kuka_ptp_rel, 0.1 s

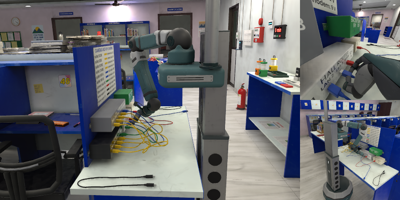R joints 48 87 122 -81 53, 342 -259 36, 63 2 -78, 5 -100 1, 4, tips 18 33 107, 19 58 109, 6 45 63. Torso joints 849. Base. Camera 97 1180 546, 9 -97 -24, -100 -8 -3

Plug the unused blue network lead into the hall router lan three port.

PTP_REL {A1 -0.07, A2 -0.10, A3 -0.04, A4 0.14, A5 0.05}
GRIP(0.0)
SET_thumb({thumb_x 0.0, thumb_y 1.0, thumb_z -1.0})
SET_index({index_x 0.0, index_y -1.0, index_z -1.0})
